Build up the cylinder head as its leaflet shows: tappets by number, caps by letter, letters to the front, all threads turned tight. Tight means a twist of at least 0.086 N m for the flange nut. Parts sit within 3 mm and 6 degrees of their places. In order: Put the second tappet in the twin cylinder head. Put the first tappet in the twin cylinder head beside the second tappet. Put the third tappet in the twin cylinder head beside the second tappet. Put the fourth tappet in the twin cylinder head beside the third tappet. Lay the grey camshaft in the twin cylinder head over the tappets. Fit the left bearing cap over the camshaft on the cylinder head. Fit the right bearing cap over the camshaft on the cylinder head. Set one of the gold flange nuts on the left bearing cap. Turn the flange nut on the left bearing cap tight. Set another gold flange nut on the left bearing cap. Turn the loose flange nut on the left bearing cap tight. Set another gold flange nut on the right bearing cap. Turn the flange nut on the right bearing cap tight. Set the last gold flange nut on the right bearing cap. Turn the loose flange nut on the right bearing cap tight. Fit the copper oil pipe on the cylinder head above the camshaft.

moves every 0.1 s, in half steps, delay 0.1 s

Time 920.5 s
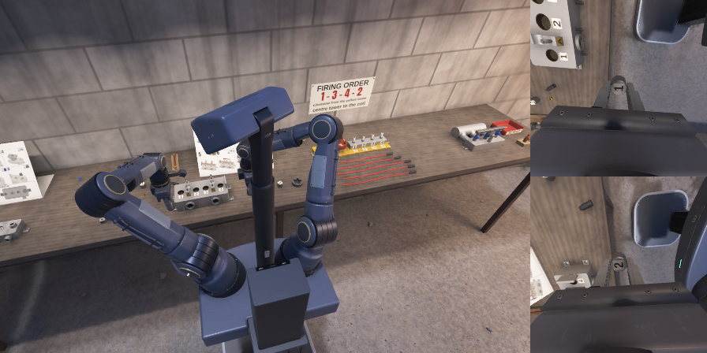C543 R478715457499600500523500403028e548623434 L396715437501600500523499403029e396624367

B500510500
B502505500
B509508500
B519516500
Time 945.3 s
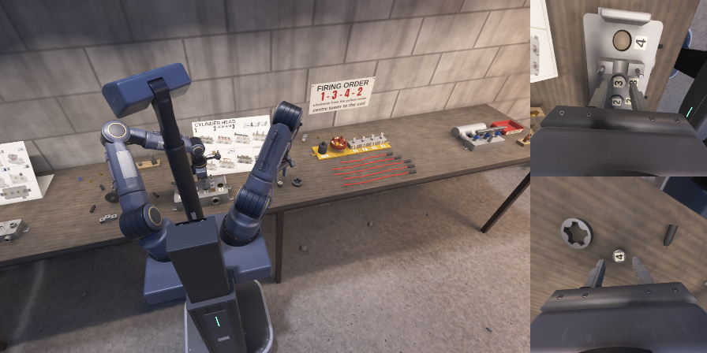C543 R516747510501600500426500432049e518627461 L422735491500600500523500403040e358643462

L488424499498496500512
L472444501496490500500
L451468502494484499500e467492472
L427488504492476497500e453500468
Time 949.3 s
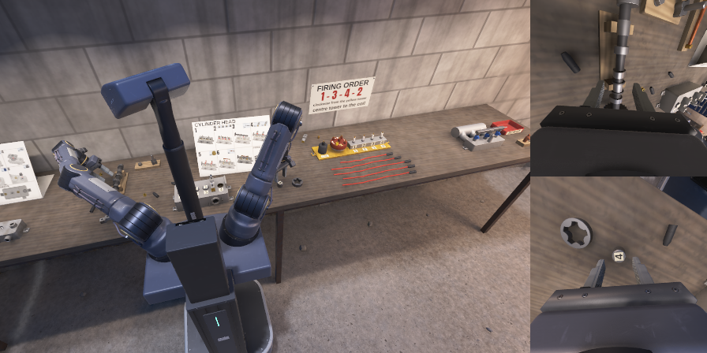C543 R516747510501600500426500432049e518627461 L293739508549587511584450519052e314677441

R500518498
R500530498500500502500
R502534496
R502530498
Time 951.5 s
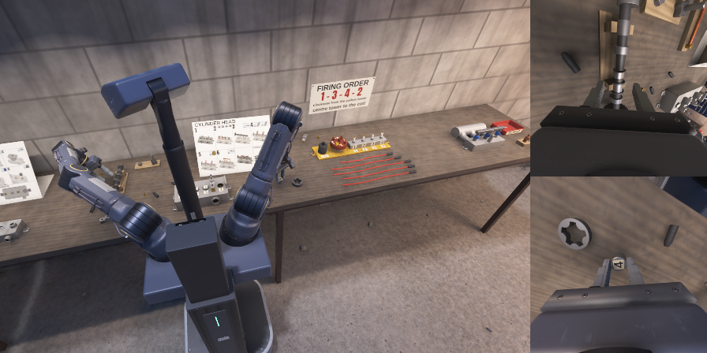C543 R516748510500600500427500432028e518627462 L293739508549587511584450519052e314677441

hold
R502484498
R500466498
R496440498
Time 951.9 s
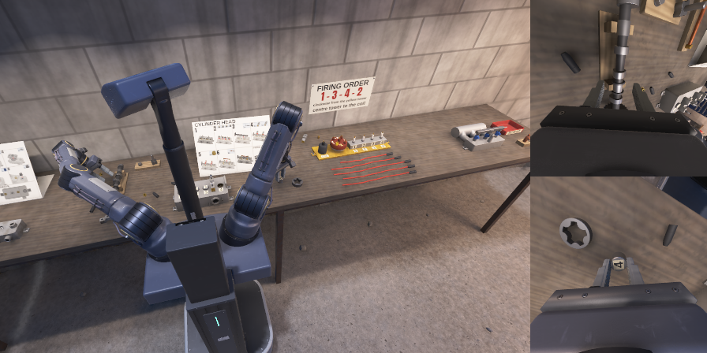C543 R516746510500600500426500432028e518627461 L293739508549587511584450519052e314678441

R486420496500494500500
R465416492500484500500
R441428485500476500500
R420446481500468500500
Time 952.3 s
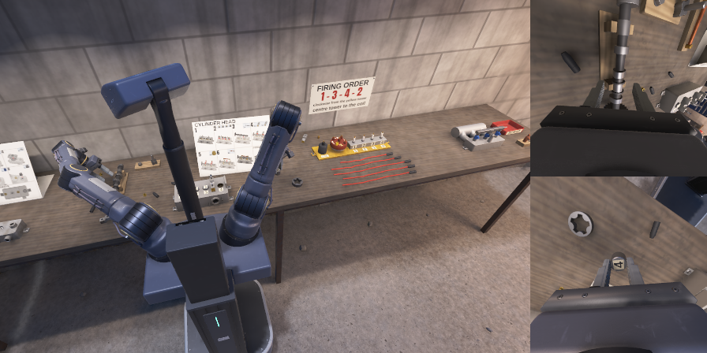C543 R510731509500600501432501427028e516621451 L293739508549587511584450519052e314677441

R406466479500462502500
R398478476498458502500
R394480476498458500500
R396480476500458500500
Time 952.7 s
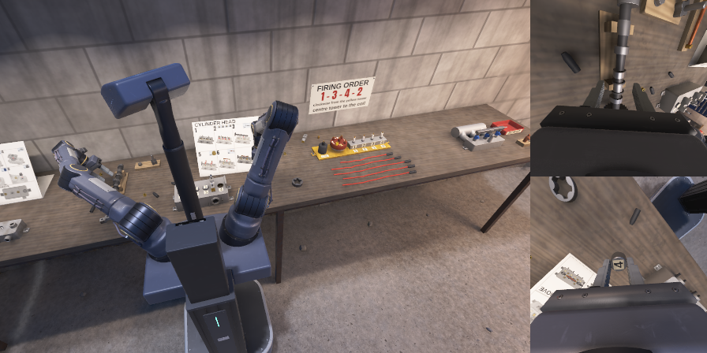C543 R490723505500600500455500411028e512618446 L293739508549587511584450519052e314678441

R394480476500456502500
R392480475500456502500
R394480476500458502500
R398480478500458502500
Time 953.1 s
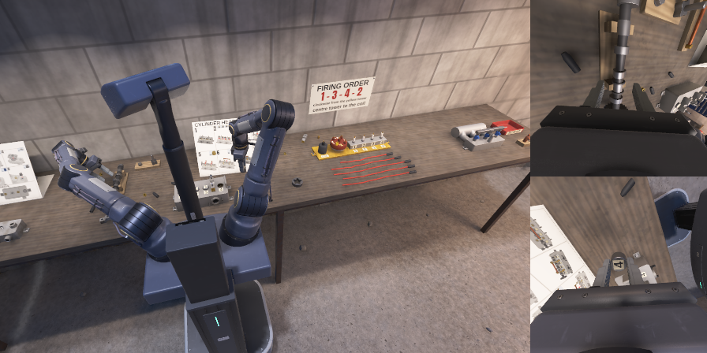C543 R467719500500600500485500401028e509618448 L293739508549587511584450519052e314677441

R398480478500458502500
R412486480500464502500
R430494482500470502500
R449516486500478500500
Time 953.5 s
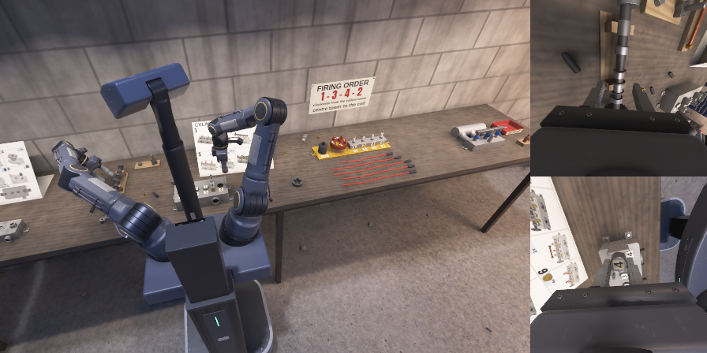C543 R446716496500600500514500401028e503619456 L293739508549587511584450519052e314677441

R469540492500486500500
R486552496
R496552498
R502550498
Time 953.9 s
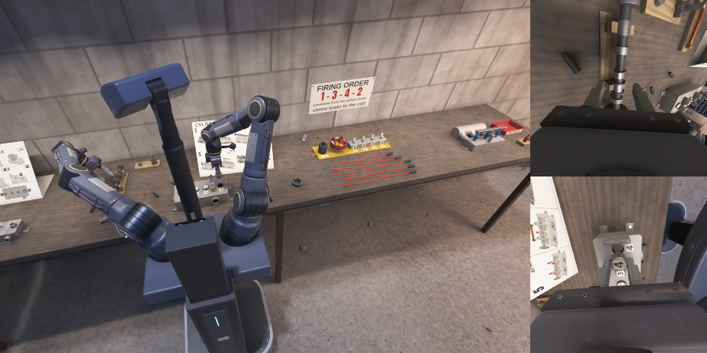C543 R440724495500600499523499403028e498621464 L293739508549587511584450519052e314677441

R504550498
R504544498
R502534498
R502516498
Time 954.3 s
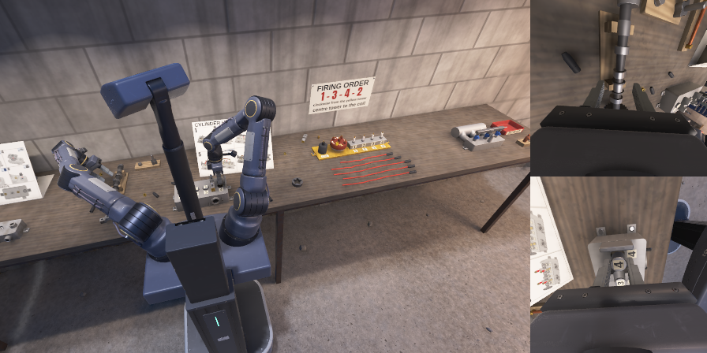C543 R440735495500600499523499403028e494624469 L293739508549587511584450519052e314677441

hold
hold
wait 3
R504500500
hold
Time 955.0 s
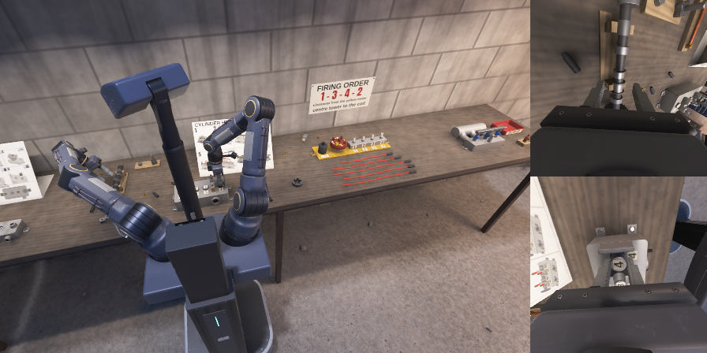C543 R440736495500600499523500403028e493625471 L293739508549587511584450519052e314677441

hold
R502498498
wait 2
R502500498
R502504500502498502500
R500508500
R500510498
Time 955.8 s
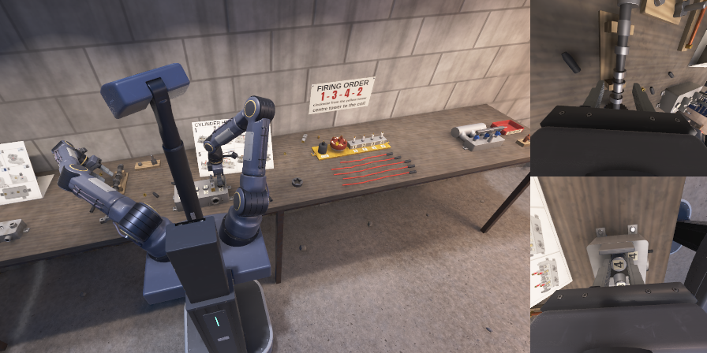C543 R440736495499600500523500403028e493625471 L293739508549587511584450519052e314677441

R502510498
R502510498
R502510498
R502510498
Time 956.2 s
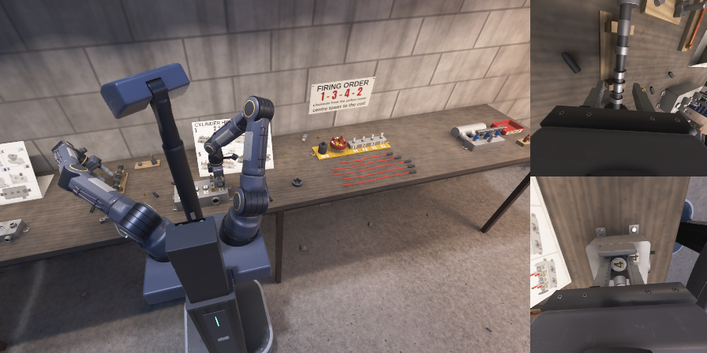C543 R440739495499600500524500403028e492626472 L293739508549587511584450519052e314677441

R502510498
R502510498
R502510498
R502510498
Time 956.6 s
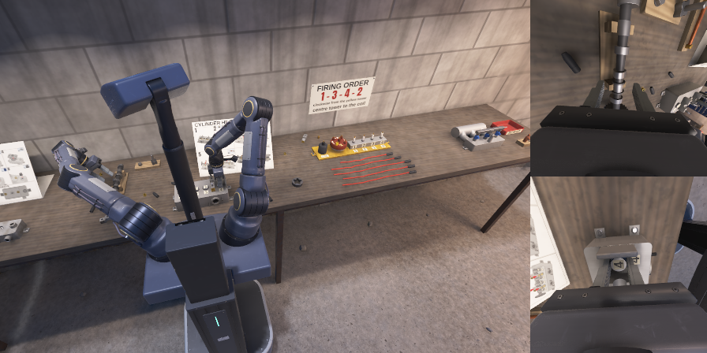C543 R440741495499600500524500403028e491627474 L293739508549587511584450519052e314677441

R502506498
R502502498
hold
hold
R502502498500500500511
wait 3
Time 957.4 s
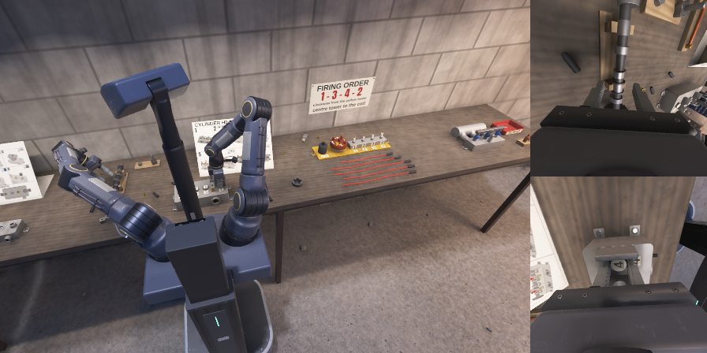C543 R439743495499600500524500403028e491627475 L293739508549587511584450519052e314677441

hold
hold
R504498496
R504484496
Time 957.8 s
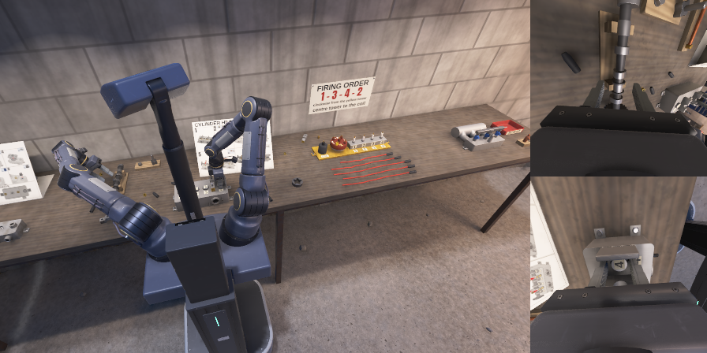C543 R439743495499600500524500403039e491628475 L293739508549587511584450519052e314677441

R502464498
R502436500
R504416500
R508414499
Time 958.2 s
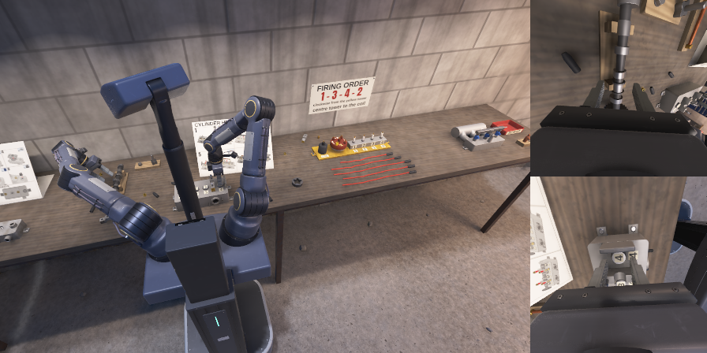C543 R440733495499600500524501403039e494625470 L293739508549587511584450519052e314677441

R518428502
R539452509
R565472516
R588490520
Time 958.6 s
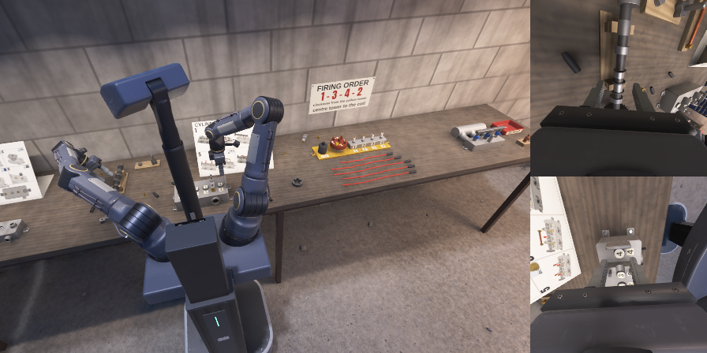C543 R445720496499600500524501403039e501620460 L293739508549587511584450519052e314677441

R606498524
R618500526500500498500
R620500526
R612500525
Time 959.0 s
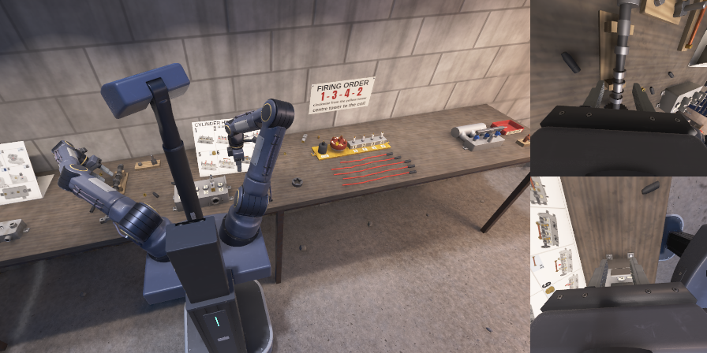C543 R468719502499600500524500403039e509618451 L293739508549587511584450519052e314678441

R592500523
R567500516500500498500
R539500509
R518500502
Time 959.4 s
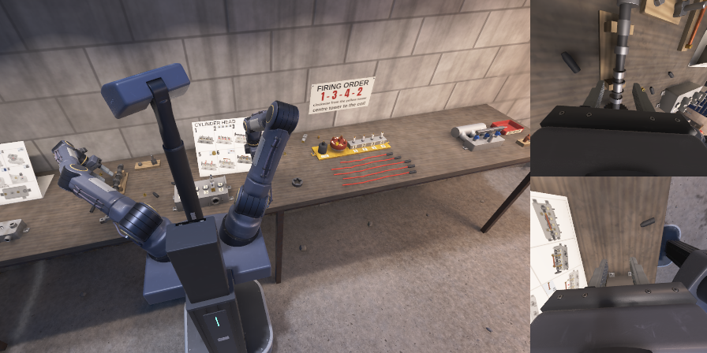C543 R485719506500600500524500403039e513618446 L293739508549587511584450519052e314678441

hold
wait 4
R500500498
hold
hold
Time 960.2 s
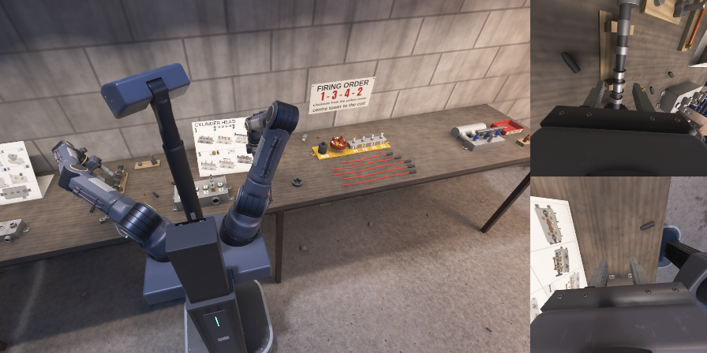C543 R486720506500600500524500403039e513618446 L293739508549587511584450519052e314678441

L510510499
L518522502
L522530503
L522532503
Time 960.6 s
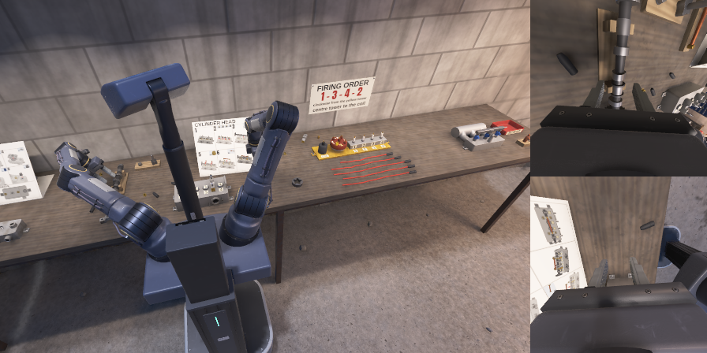C543 R486720506500600500524500403039e513618446 L295742509549587511585450519052e313677440

L520532502
L520530502
L518526502
L516522502
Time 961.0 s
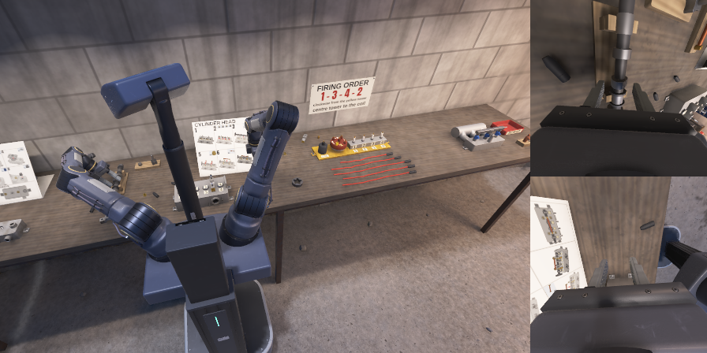C543 R486720506500600500524500403039e513618446 L299749509549587511584450519052e313678439

L508512501
L504502498
hold
L502496498500500500460
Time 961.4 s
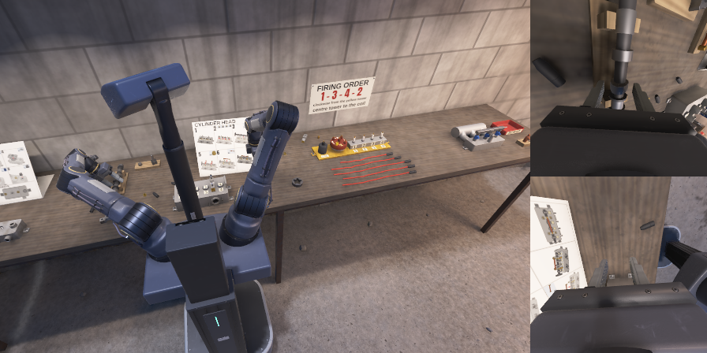C543 R486720506500600500524500403039e513618446 L301752510549587511584450519052e313679439

L502498498500500500460
L502498500500500500460
L500498498500500500460
L500498498500500500470
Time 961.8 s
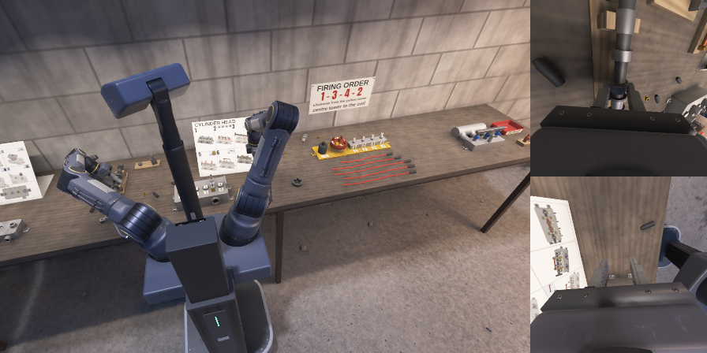C543 R486720506500600500524500403039e513618446 L301752510549587511584450519030e313679439

hold
L502496498
L502486498
L502474498
L502454498
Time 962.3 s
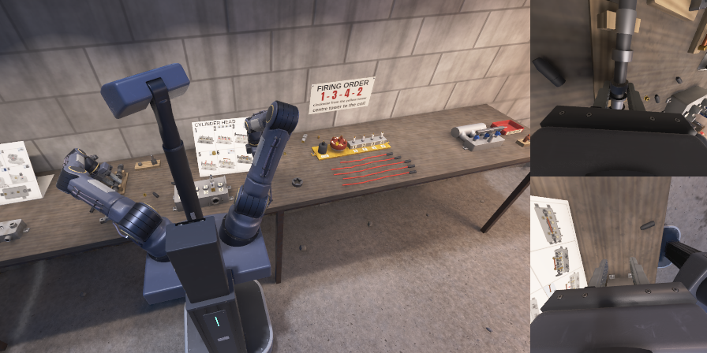C543 R486720506500600500524500403039e513618446 L301752510549587510584450520030e313679439

L502438500
L500438500
L500454500
L500474498
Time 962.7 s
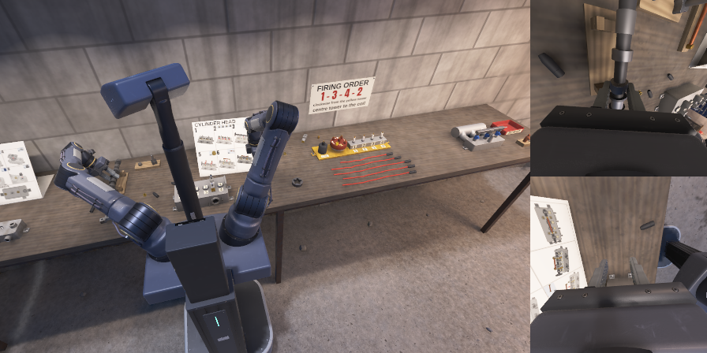C543 R486720506500600500524500403039e513618446 L301742510549587510584450520030e313674439

hold
hold
R514500502 L502476496
R530500505 L506456497e499488492
R557500511 L519430496502506500500e503472490
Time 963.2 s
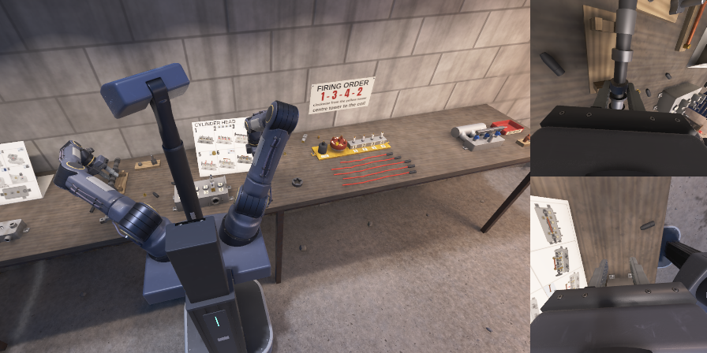C543 R487720506500600500524500403039e513618446 L300740510549587510584450520030e314672439

R577500515 L533416492502512498500e511458491
R586500518 L558416487502522498500
R584500518 L579428481502530498500
R563500513 L595438479500538498500
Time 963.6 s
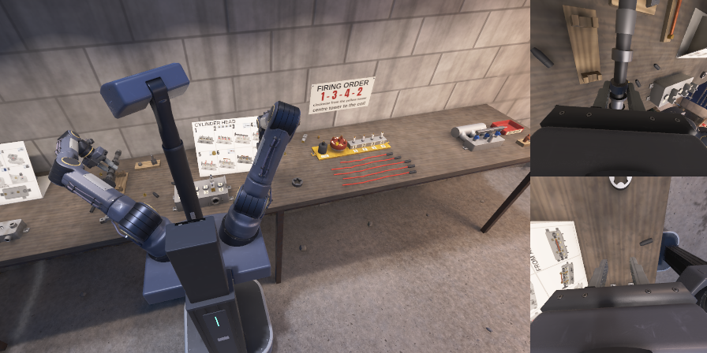C543 R501720510500600500524500403039e515618445 L307725508550587507586450511030e315663436

R541500509 L603442478500542498500
R520500502 L609450477500544498500
R508500499 L610460475500544498500
R502498498500500500500 L614470473500546496500
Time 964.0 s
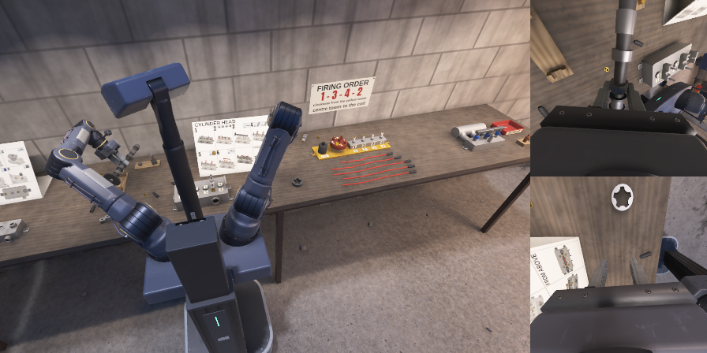C543 R510720512500600500524500403039e516619446 L328715504550586492585449486030e320652433

L610478475498546496500e516486514
L614484475498548498500e518492522
L614486475500546498500
L614486475500546498500
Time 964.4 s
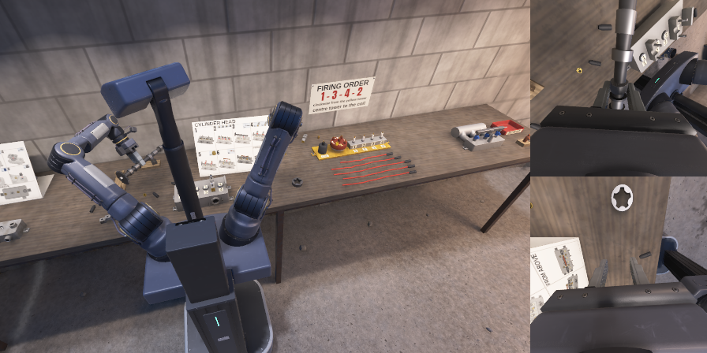C543 R510720512500600500524500403039e516619446 L352711498545585474574448458030e325648436

L609486477498546498500
L609486477498546498500
L607488476498544496500
L609486477498546496500
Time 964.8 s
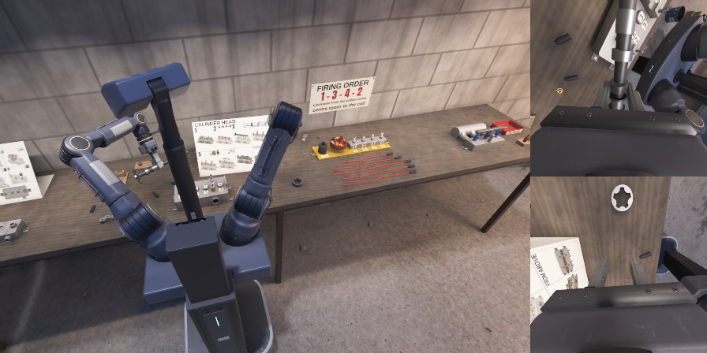C543 R511720512500600500524500403039e516619446 L376710493534585460555447435030e331646443

L605488478498544498500e545514560
L595488481498540498500
L576496485498532498500
L558514487500524498500
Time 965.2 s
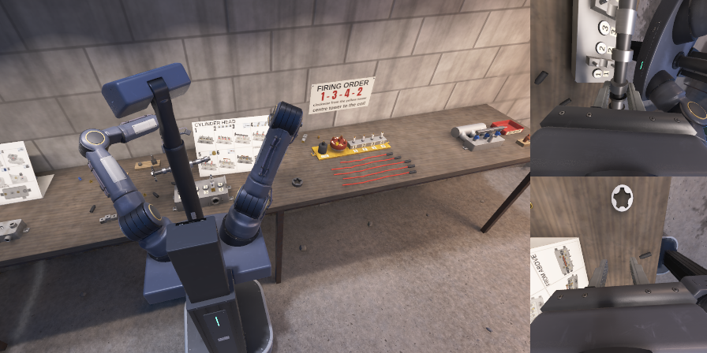C543 R511720512500600500524500403039e516619446 L399709488519584449531446422030e341648455

L541534491500518498500
L519544494
L504550498
L496550500
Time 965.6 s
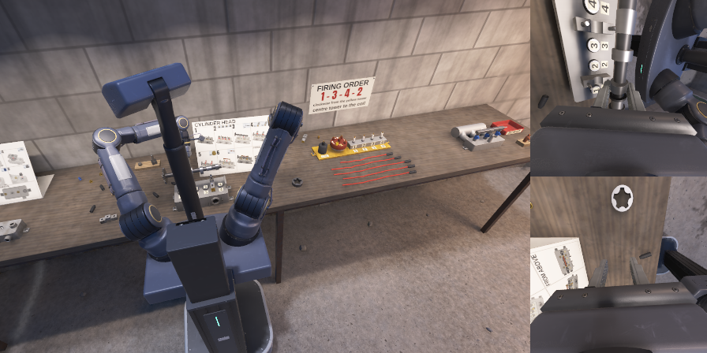C543 R511720512500600500524500403039e516619446 L408716486513584447519446418030e347651462

L496546498500500500500
L498538498
L500528500
L500512500
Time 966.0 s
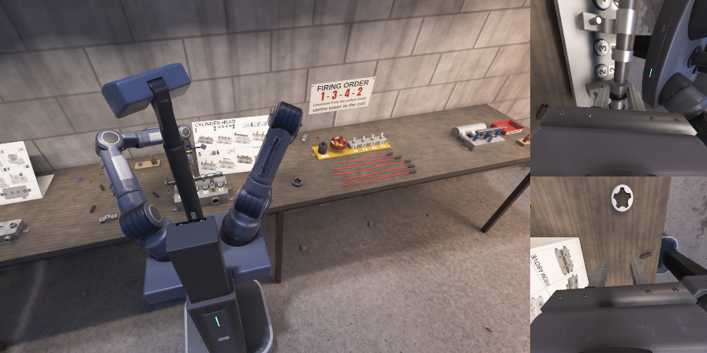C543 R511720512500600500524500403039e516619446 L408728486513584447520446418030e346656464

hold
hold
hold
L498492498498500500500
hold
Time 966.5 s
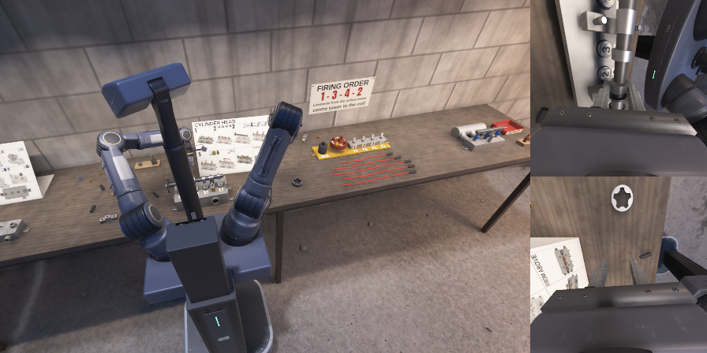C543 R511720512500600500524500403039e516619446 L408730486513584447520446418030e346657465

R498498498
hold
R498498496
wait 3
L500496500
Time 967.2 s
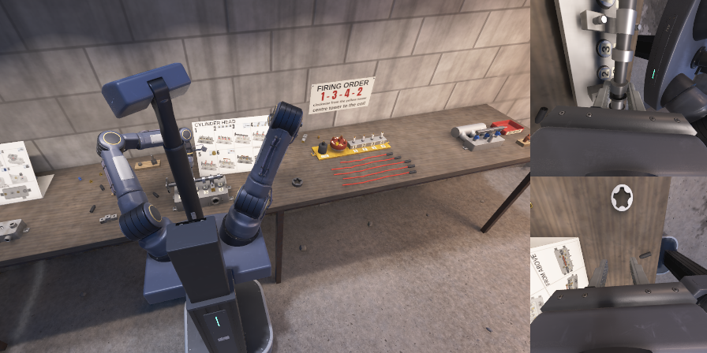C543 R511720512500600500524500403039e516619445 L408730486513584447520445419030e346657465

L500498500
L498502498500502500500e499512506
L498502498
L500504498
